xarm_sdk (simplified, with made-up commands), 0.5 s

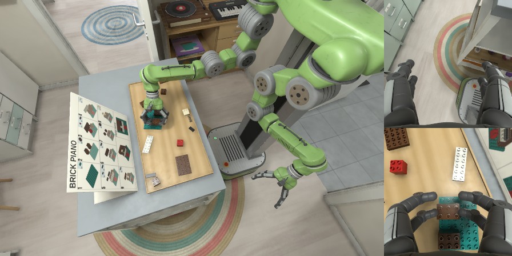R 589 -43 52, 16 47 -87, 95 -32 0, 36, tips 18 -26 131, 18 26 131, -18 28 131, -18 -28 131. L 168 421 -10, 52 16 -84, 27 -96 -2, 126, tips 18 74 147, 18 -74 147, -18 -74 147, -18 74 147. Base. Camera 547 442 835, -15 -46 -88, -96 29 1
right.set_servo_cartesian([589.2, -43.0, 52.2, 180.0, -29.4, 71.6])
right.set_gripper_position(240)
right.move_thumb(18.4, -25.8, 130.8)
right.move_index(18.4, 25.8, 130.7)
right.move_middle(-18.4, 27.8, 130.9)
right.move_ring(-18.4, -28.0, 131.1)
left.set_servo_cartesian([167.7, 421.2, -9.8, -178.9, -33.2, 15.3])
left.set_gripper_position(850)
left.move_thumb(18.4, 74.0, 146.6)
left.move_index(18.4, -74.1, 146.5)
left.move_middle(-18.4, -74.1, 146.5)
left.move_ring(-18.4, 74.1, 146.5)
base.move(0.0, 0.0, 0.0)

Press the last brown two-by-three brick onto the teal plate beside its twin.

right.set_servo_cartesian([589.0, -42.7, 43.8, 179.9, -29.4, 71.6])
right.set_gripper_position(241)
right.move_index(18.4, 26.0, 130.9)
right.move_middle(-18.4, 11.8, 123.9)
right.move_ring(-18.4, -11.0, 124.1)
left.set_servo_cartesian([167.7, 421.2, -9.9, -178.9, -33.3, 15.3])
